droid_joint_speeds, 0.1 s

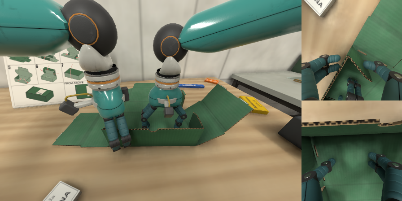R joints 84 35 -87 93 79 -72 -13, 429 -38 19, 0 1 -100, -2 100 1, 80, tips 0 -49 145, 12 48 146, -12 48 147. L joints 69 43 -69 111 70 -89 -73, 379 91 41, -1 1 -100, 89 45 0, 49, tips 0 34 130, 12 -32 131, -12 -34 131. Torso joints 476. Base. Head 0 33. Camera 195 0 270, 84 0 -54, 0 -100 0

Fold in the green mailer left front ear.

[0.00, 0.00, 0.00, 0.00, 0.00, 0.00, 0.00, 0.33, 0.000, 0.000, 0.000, 0.000, 0.000, 0.000, 0.000, 0.000, 0.000, 0.00, -0.33, 0.07, -0.10, -0.10, -0.19, 1.18, 0.62, 0.000, 0.000, 0.000, 0.000, 0.000, 0.000, 0.000, 0.000, 0.000, 0.000, 0.000, 0.000, 0.00, 0.00, 0.00]
